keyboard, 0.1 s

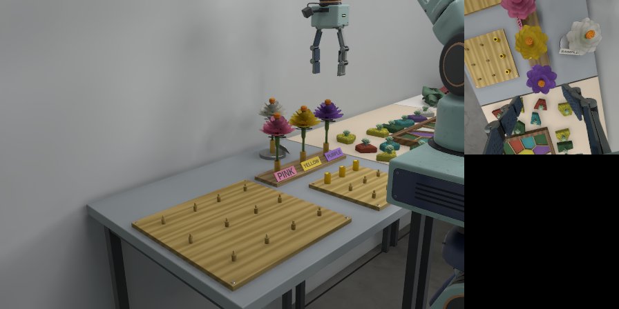R 285 194 1363, 1 100 -1, -67 1 74, 80. Base. Camera 475, -1 32 95, 100 4 0

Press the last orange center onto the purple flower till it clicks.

esc
